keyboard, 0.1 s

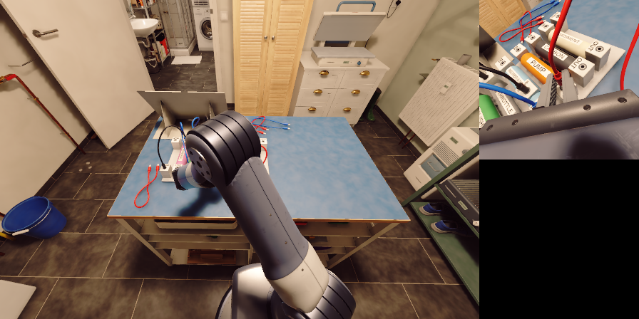R -55 584 509, 53 50 69, 79 0 -61, 12. Base. Camera 692, 0 74 68, 100 0 0

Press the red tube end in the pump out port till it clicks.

> x12
